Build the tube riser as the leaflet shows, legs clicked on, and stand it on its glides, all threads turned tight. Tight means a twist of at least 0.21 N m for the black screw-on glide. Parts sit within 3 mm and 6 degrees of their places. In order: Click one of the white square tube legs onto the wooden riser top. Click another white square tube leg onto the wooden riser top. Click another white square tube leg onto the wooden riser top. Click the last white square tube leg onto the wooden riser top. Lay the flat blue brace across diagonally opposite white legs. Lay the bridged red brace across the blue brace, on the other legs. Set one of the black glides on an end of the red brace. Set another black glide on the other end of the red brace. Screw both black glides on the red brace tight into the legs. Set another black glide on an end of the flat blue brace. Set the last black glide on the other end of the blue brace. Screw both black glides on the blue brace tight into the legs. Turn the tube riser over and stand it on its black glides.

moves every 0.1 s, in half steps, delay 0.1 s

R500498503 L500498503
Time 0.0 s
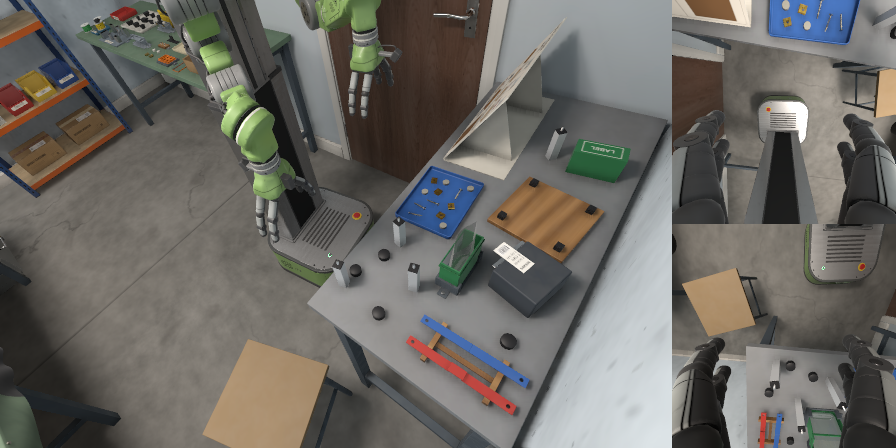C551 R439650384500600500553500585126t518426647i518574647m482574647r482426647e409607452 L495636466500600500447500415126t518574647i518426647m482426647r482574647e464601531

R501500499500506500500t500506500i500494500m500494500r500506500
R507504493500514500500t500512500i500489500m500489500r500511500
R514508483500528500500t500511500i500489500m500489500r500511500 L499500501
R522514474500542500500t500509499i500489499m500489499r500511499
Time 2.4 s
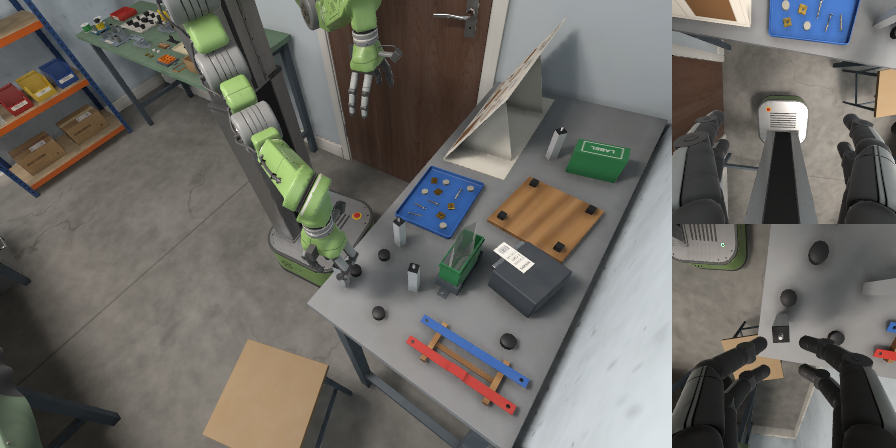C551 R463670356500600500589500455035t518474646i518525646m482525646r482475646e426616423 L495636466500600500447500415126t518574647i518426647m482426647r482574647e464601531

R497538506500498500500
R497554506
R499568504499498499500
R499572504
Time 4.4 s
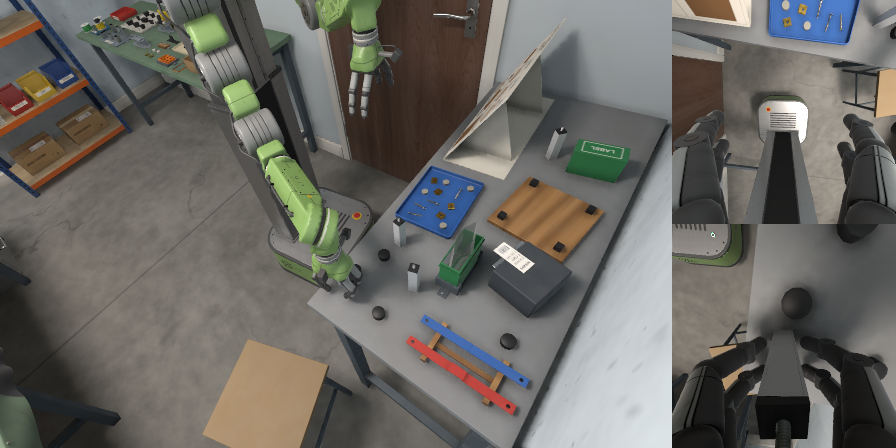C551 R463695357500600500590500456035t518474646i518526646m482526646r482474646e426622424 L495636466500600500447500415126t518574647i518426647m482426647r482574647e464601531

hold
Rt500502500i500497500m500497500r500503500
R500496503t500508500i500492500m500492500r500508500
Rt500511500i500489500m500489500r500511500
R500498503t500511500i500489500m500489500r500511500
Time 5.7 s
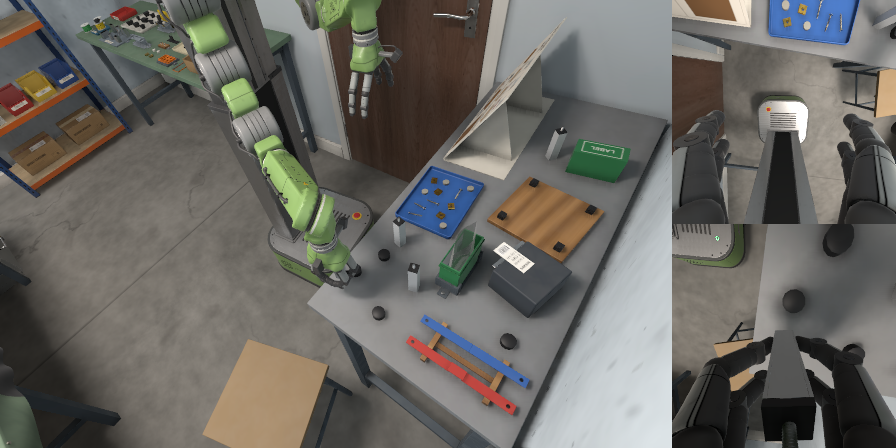C551 R462680357500600499590499456014t518486645i518516645m482504641r482496641e425620425 L495636466500600500447500415126t518574647i518426647m482426647r482574647e464601531

R501396501
R500410503
R499432501
R499454501
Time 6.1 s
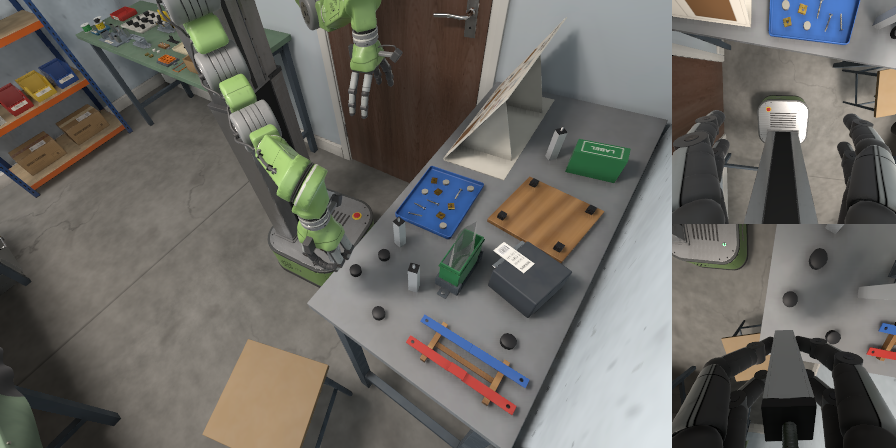C551 R462663357501600499590499456014t518486645i518516645m482504641r482496641e426616424 L495636466500600500447500415126t518574647i518426647m482426647r482574647e464601531

R499476501
Re503482494
hold
hold
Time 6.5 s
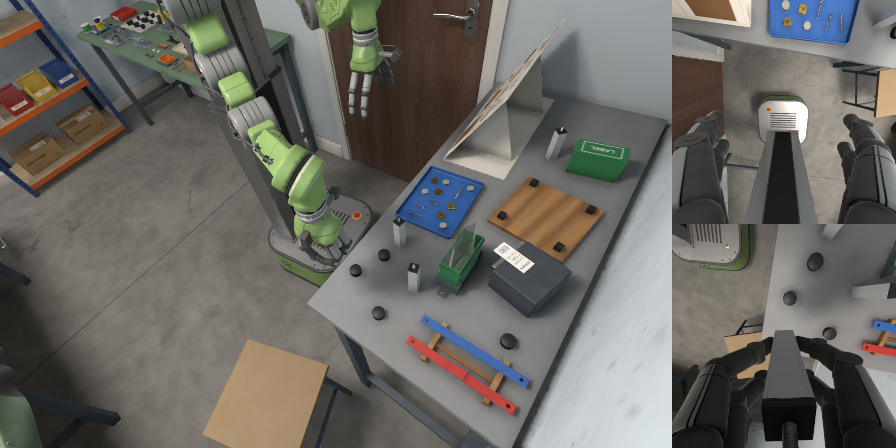C551 R462659357500600500590500456014t518486645i518516645m482504641r482496641e426613423 L495636466500600500447500415126t518574647i518426647m482426647r482574647e464601531

hold
B504500499
B510500497
B519499495
B527499493
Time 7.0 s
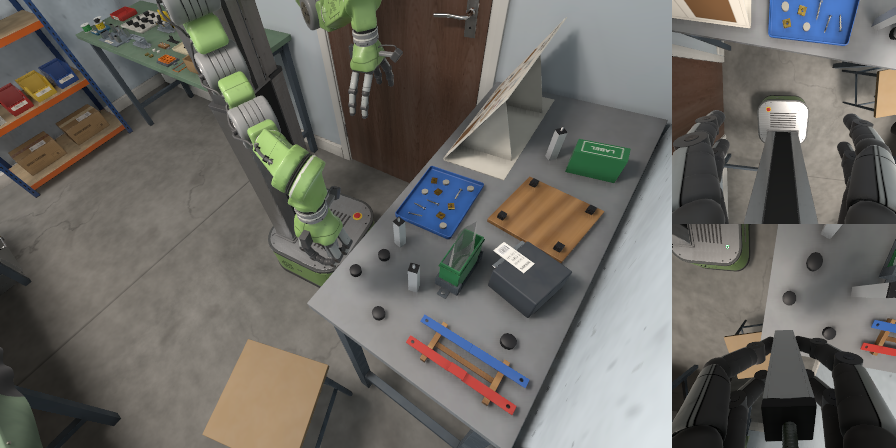C551 R463658356500600500590499456014t518486645i518516645m482504641r482496641e429613421 L496636465500600500446500416126t518574647i518426647m482426647r482574647e467601529

B534499491
B540499489
B546498488
B550498487
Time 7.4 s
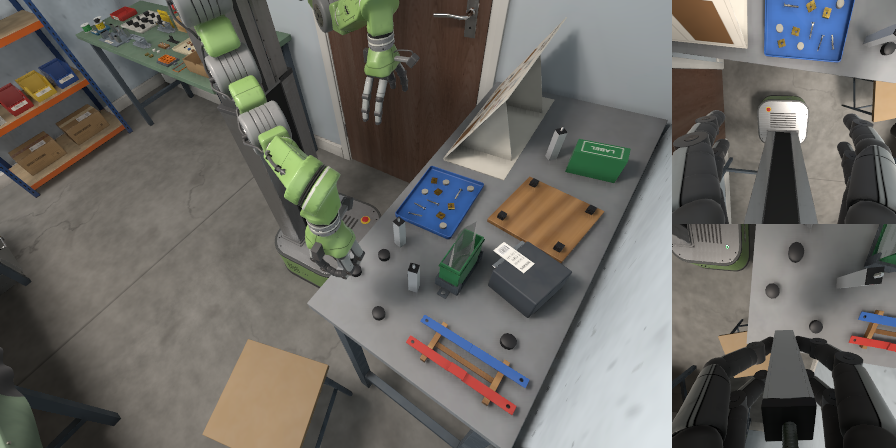C551 R471659346500600500588500453014t518486645i518516645m482504641r482496641e439613412 L507636454500600500444500417126t518574647i518426647m482426647r482574647e481601518

R500498503 B554498486
B557498485
B558498485
L500500503 B559498484
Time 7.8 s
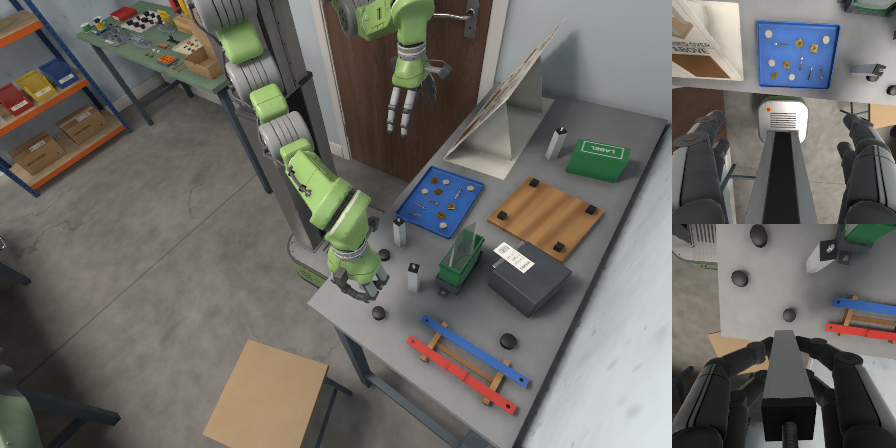C551 R481659333500600500587500450014t518486645i518516645m482504641r482496641e450613401 L521636439500600500441500419126t518574647i518426647m482426647r482574647e495601507

B559498484
B557498485
B554498486
B550498487
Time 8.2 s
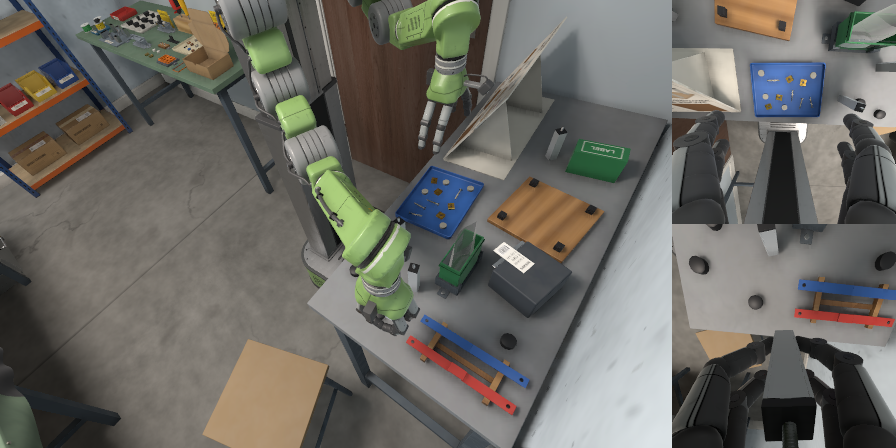C551 R494659314500600500584500446014t518486645i518516645m482504641r482496641e467613383 L539636419500600500437500422126t518574647i518426647m482426647r482574647e518601486

B545498488
B539498490
B534499491
B527499493
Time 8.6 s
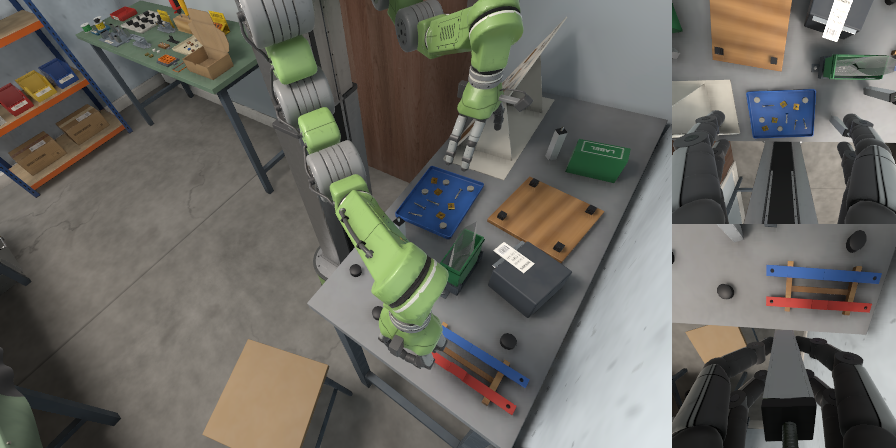C551 R502659302500600500583500444014t518486645i518516645m482504641r482496641e475613374 L550636406500600500435500424126t518574647i518426647m482426647r482574647e528601475

B519500495
B511500497
hold
hold
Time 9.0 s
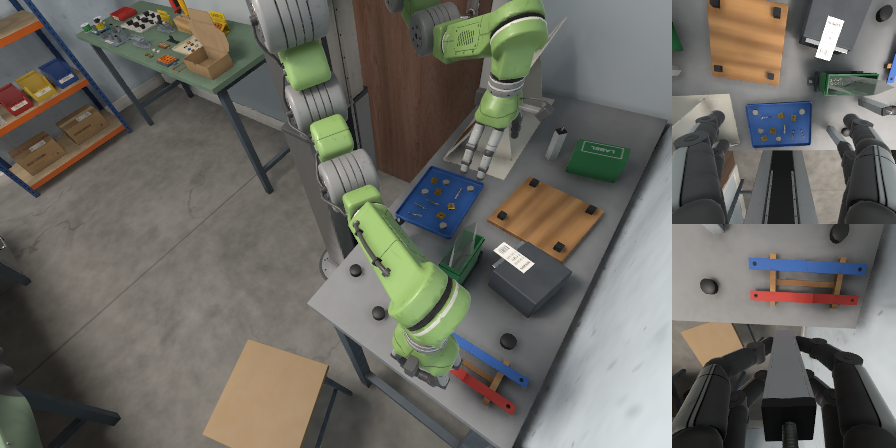C551 R506659296500600500582500442014t518486645i518516645m482504641r482496641e480613368 L555636399500600500434500425126t518574647i518426647m482426647r482574647e535601469

hold
hold
hold
hold
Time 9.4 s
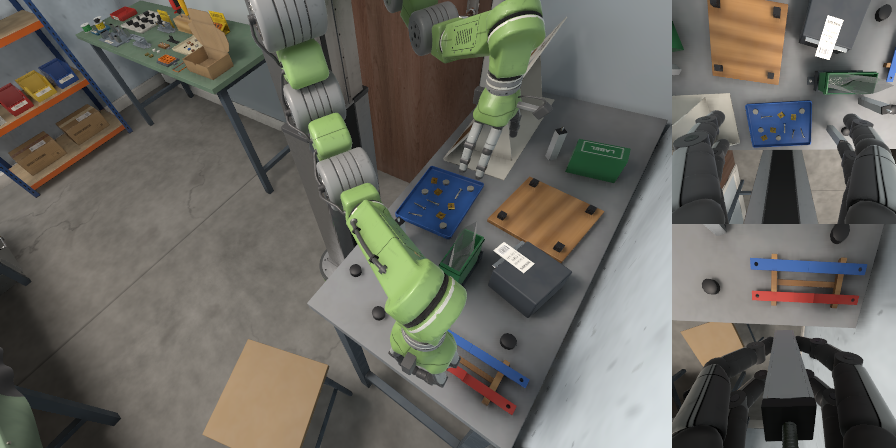C551 R505658297500600500582500442014t518486645i518516645m482504641r482496641e480613368 L554636399500600500434500425126t518574647i518426647m482426647r482574647e535601469

hold
hold
hold
R508496513500492500500t500539473i500446452 L506502512500496500500t500498500i500502500m500502500r500498500
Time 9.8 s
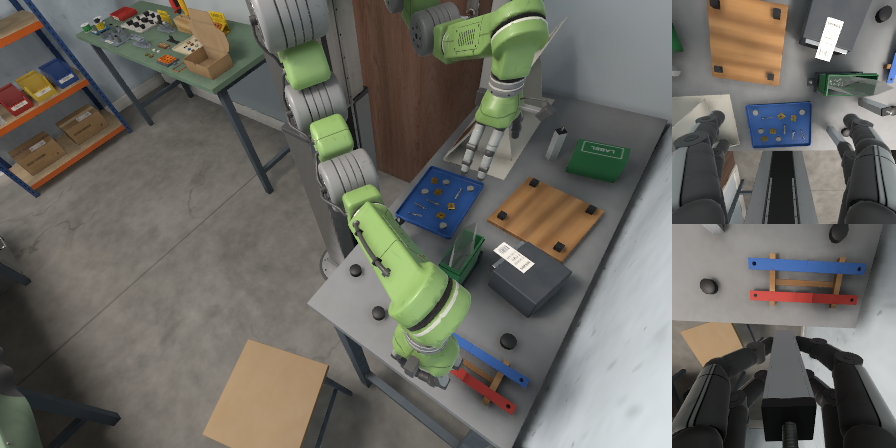C551 R505659296500600500582500442014t518486645i518516645m482504641r482496641e480613368 L555636399500600500434500425126t518574647i518426647m482426647r482574647e535601469

R522498521500480500500 L521508519500492500500t500493500i500507500m500507500r500493500
R544500535500464500500 L539516532500486500500t500488500i500512500m500512500r500488500
R562502548500450500500 L553522542500480500500t500489500i500511500m500511500r500489500
R577504564500436500500 L566528556500474500500t500491500i500511500m500511500r500489500
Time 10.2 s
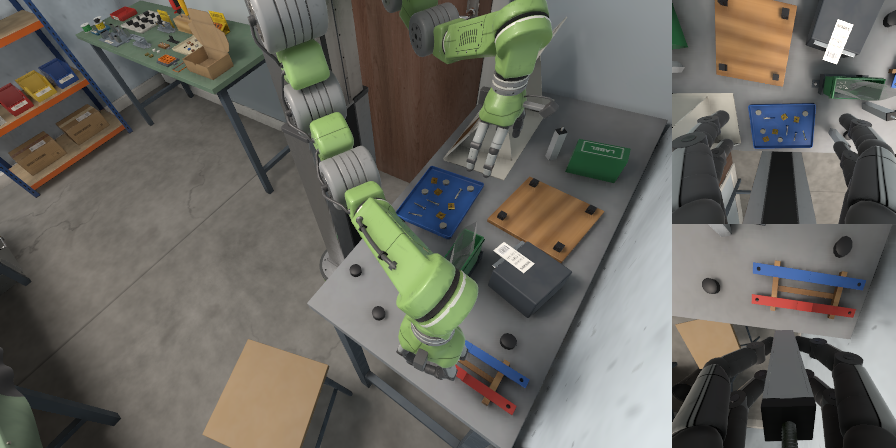C551 R509659300500600500589500454014t518486645i518516645m482504641r482496641e482613370 L559638402500600500438500422118t518567647i518433647m482433647r482567647e535602471

R588502574498428499500 L576534566500470500500t500494500i500511500m500511500r500489500
R592504577500422497500 L581534569500468500500t500495500i500511500m500511500r500489500
R591506576501422498500 L583532570500468497500t500495500i500511500m500511500r500489500
R590508573501422498500 L581532569501468498500t500494500i500511500m500511500r500489500
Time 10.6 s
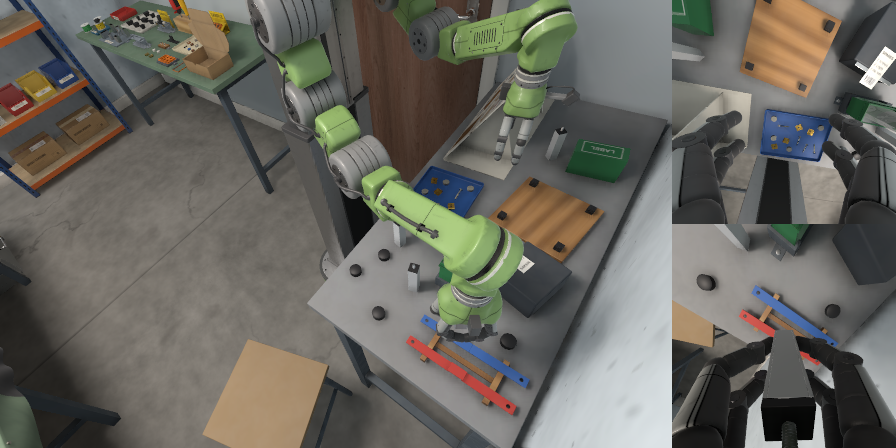C551 R529660315501600499600499508014t518486645i518516645m482504641r482496641e488615379 L576645416499600499458499409092t518556647i518448647m482448647r482552647e537608477

R589508575501422498500 L583532570501468498500t500492500i500511500m500511500r500489500
R591508576501422498500 L583530570501468498500t500492500i500512500m500512500r500488500e513514506
R589508575500424500500 L581528572501468498500t500491500i500512500m500512500r500488500e515510506
R591508576501422498500 L580528574501468498500t500491500i500512500m500512500r500488500
